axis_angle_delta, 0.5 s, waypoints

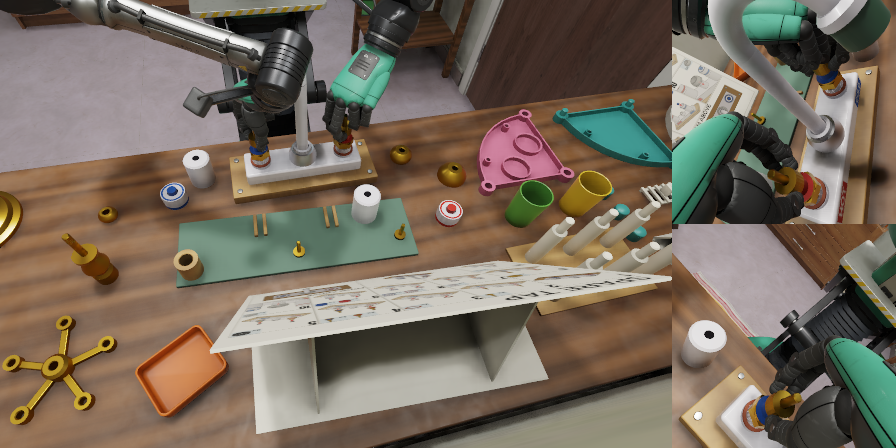R 411 -48 869, 0 0 -100, -95 -30 0, 18, tips 15 31 124, 24 63 126, 6 64 125, -10 40 58, -21 40 53. L 409 104 870, 0 -1 -100, -65 76 -1, 18, tips 15 -30 124, 24 -63 125, 6 -63 125, -10 -41 58, -22 -41 53. Base. Camera 887 -40 1335, -52 15 -84, 22 98 5

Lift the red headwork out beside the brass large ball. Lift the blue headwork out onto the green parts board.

right position: 0.0 0.0 1.0; gripper: 0.3; thumb: 0.1 1.3 -0.3; index: -0.1 -0.8 -0.2; middle: 0.0 -0.5 -0.2; ring: 0.0 0.2 -0.2; little: 0.0 0.1 -0.2
left position: 0.0 0.0 1.1; gripper: 0.3; thumb: 0.1 -1.4 -0.4; index: -0.1 0.7 -0.2; middle: 0.0 0.7 -0.3; ring: 0.0 -0.1 -0.2; little: 0.0 0.0 -0.1
